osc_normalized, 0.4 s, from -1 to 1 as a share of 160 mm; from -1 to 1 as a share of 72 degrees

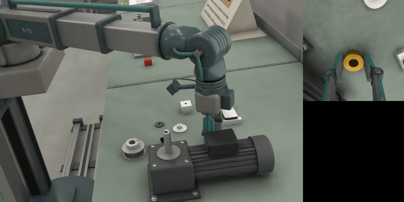R 629 -489 19, 0 0 -100, 50 86 0, 37. Camera 520 -1158 503, -3 88 -48, 99 -4 -13

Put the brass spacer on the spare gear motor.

[0.000, 0.000, 0.097, 0.000, 0.000, -0.010, 0.42]
